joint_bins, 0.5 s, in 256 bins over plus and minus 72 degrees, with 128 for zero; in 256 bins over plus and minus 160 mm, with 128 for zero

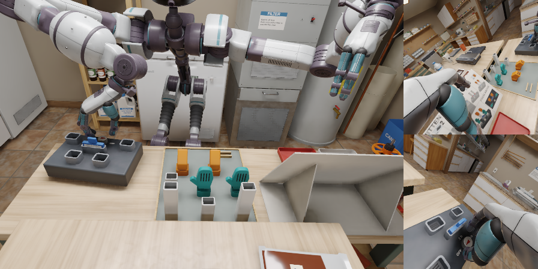R joints 153 33 -117 119 -95 103 -31, 661 -149 111, 1 -3 -100, 34 -94 3, 42, tips 21 27 153, 34 89 154, 9 90 154. L joints 96 80 -19 97 96 -95 -9, 621 573 354, 1 0 -100, -91 42 0, 119, tips 22 14 152, 30 -130 154, 6 -130 154. Torso joints 290. Base. Camera 1287 248 608, -80 -7 -59, -12 99 5

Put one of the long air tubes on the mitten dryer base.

132 119 136 120 121 116 91 126 128 125 127 128 132 128 128 131 128 128 128 128 128 128 128 128 255 128 128 128 128 128 128 128 128 128 128 128 128 128
